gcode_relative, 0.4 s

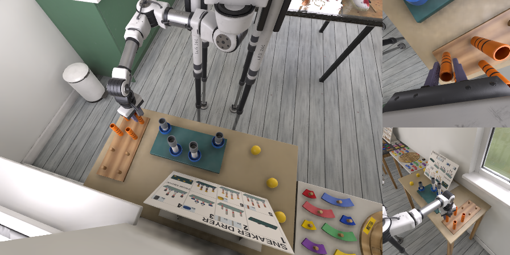R 496 -383 77, 0 0 -100, 94 -34 0, 32. Base. Camera 853 -4 815, -41 -13 -90, -19 98 -6

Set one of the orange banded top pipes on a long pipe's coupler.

G91 G1 X0.0 Y-0.5 Z-1.5 A0.0 B0.0 C0.0 S10.5
